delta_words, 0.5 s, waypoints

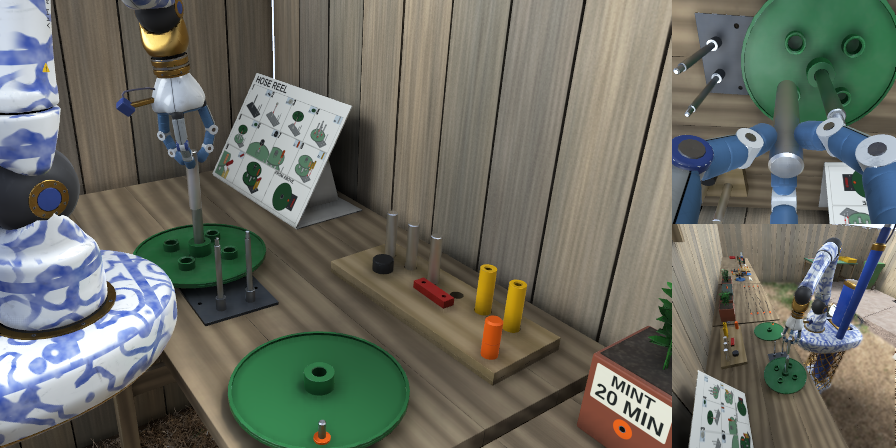R -248 363 1045, 11 99 5, -9 -4 99, 16, tips 0 -14 146, 15 8 146, -15 9 146. Base. Camera 613, 1 42 91, 100 -2 0

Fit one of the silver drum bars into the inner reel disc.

R left 67 down 64 away 68 tipleft 1 close 15t500514493i482490489m518490490 B500500500
